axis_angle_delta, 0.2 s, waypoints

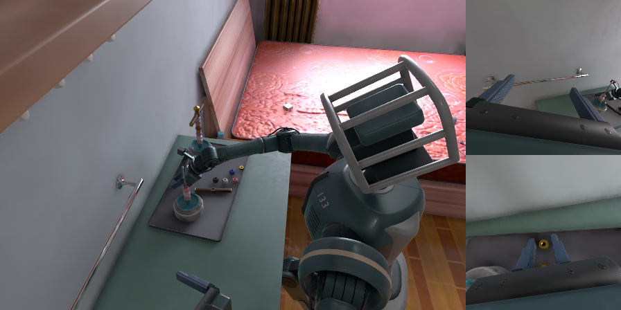R 674 -160 809, 68 19 -71, 26 -97 -1, 31. L 367 394 1157, 98 -16 -14, -19 -97 -16, 110. Base. Camera 151 594 1769, 26 -69 -68, -94 -34 0

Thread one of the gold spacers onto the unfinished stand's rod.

right position: 0.0 0.0 -0.6; rotation: -0.68 -0.72 -0.08 0.1
base: 0.0 0.0 0.0
